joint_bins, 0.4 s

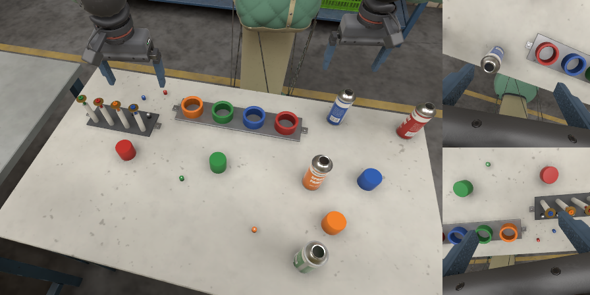R joints 111 60 -96 105 -77 99 -134, 735 -364 319, 0 0 -100, 0 -100 0, 110. L joints 102 47 -84 121 -76 98 -104, 624 147 292, 0 0 -100, 0 -100 0, 110. Torso joints 651. Base. Camera 1180 -115 764, -52 -7 -85, -9 100 -3

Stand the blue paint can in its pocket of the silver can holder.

128 161 130 157 116 125 131 123 114 147 121 149 112 118 127 185 129 128 128 128
